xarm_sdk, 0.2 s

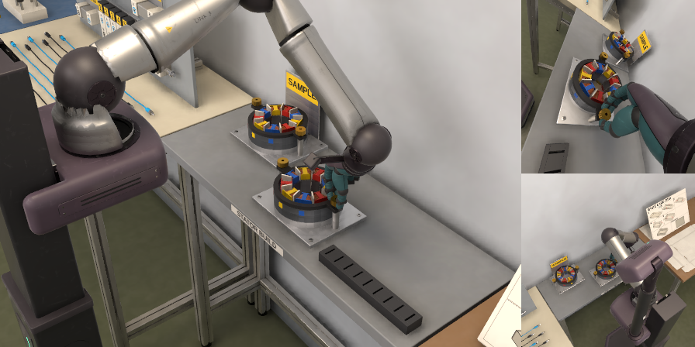R 492 -149 939, 0 0 -100, 38 93 0, 18, tips 15 29 125, 24 62 125, 7 62 126, -10 43 56, -22 42 51. Base. Camera -268 -969 1806, 46 67 -58, 81 -58 -2
arm.set_servo_cartesian([491.9, -149.3, 939.1, -180.0, 0.0, 157.8])
arm.set_gripper_position(159)
arm.move_thumb(15.2, 29.3, 124.7)
arm.move_index(24.1, 62.2, 125.2)
arm.move_middle(6.6, 62.3, 125.5)
arm.move_ring(-10.1, 43.2, 55.9)
arm.move_little(-21.8, 42.1, 50.9)
base.move(0.0, 0.0, 0.0)

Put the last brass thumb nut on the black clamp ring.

arm.set_servo_cartesian([492.9, -148.7, 937.7, -180.1, 0.1, 121.8])
arm.set_gripper_position(28)
arm.move_thumb(16.4, 45.2, 120.4)
arm.move_index(22.8, 56.5, 123.5)
arm.move_middle(5.7, 54.9, 122.9)
arm.move_ring(-10.3, 43.5, 55.7)
arm.move_little(-21.4, 42.1, 50.9)
